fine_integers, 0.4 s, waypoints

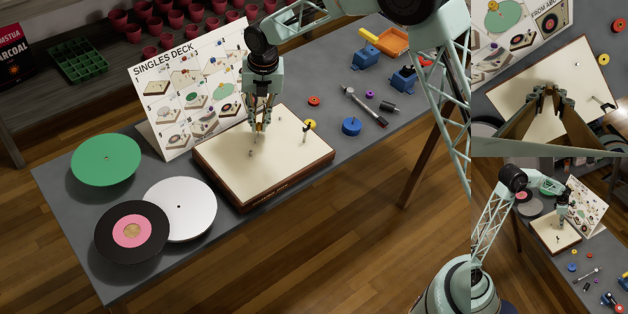R 810 121 120, 0 0 -100, -61 -79 0, 18. Camera 0 806 1207, 52 -38 -76, -58 -81 1
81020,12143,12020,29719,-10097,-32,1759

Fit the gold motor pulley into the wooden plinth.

81024,12164,11130,29722,-10104,4,1210
